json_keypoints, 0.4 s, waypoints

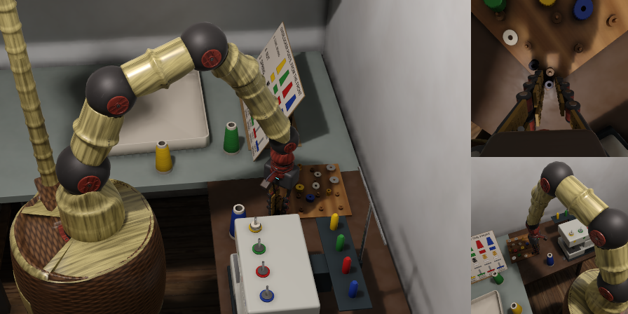R 566 -43 38, -1 0 -100, 49 -87 0, 20. Base. Camera -168 -1185 1521, 33 65 -69, 89 -46 0
{"arm": {"points": [567.1, -43.2, 157.9, 556.7, -25.6, 38.0, 576.2, -60.2, 37.8]}, "base": [0.0, 0.0, 0.000]}

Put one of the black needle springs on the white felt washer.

{"arm": {"points": [566.7, -43.2, 158.0, 558.0, -28.8, 38.1, 573.9, -57.0, 37.9]}, "base": [0.1, 0.0, 0.000]}
